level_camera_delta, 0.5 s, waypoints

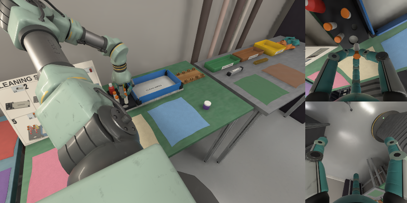R 465 276 -443, 0 100 0, -47 0 88, 142, tips 0 -82 147, 71 41 147, -71 41 147. L -148 492 550, -1 100 0, 88 1 48, 14, tips 0 16 146, 11 -6 146, -14 -8 146. Base. Head 62 45. Camera 617, 0 71 71, 100 0 0

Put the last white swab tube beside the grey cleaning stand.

R500500500 L497511554501497500486t500490496i487507493m513508493
